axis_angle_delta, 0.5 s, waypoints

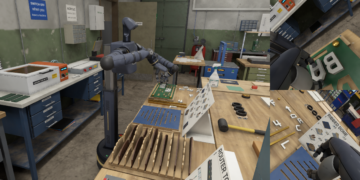R 426 -290 272, 0 0 -100, 96 29 0, 19, tips 15 23 125, 15 71 125, 6 44 74, -10 40 66, -21 39 59. L 361 340 45, -2 1 -100, 100 3 -2, 22, tips 15 -20 124, 15 -70 125, 6 -45 63, -10 -42 56, -22 -42 51. Base. Camera 620 -1650 653, -27 91 -32, 96 29 2

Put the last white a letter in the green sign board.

right position: 0.0 0.0 0.0; rotation: -0.25 0.25 0.94 0.4; gripper: 2.0; thumb: 0.0 -0.1 -0.1; index: 0.0 0.0 0.0; middle: 0.0 0.0 0.0; ring: 0.0 -0.1 -0.1; little: 0.0 0.0 0.0
left position: 0.0 0.0 -0.6; rotation: -0.59 0.56 -0.58 0.6; gripper: 0.7; thumb: 0.1 -0.9 -0.2; index: 0.1 0.8 -0.2; middle: 0.0 0.1 0.0; ring: 0.0 0.0 0.1; little: 0.1 0.1 0.1
base: 0.0 0.0 0.0
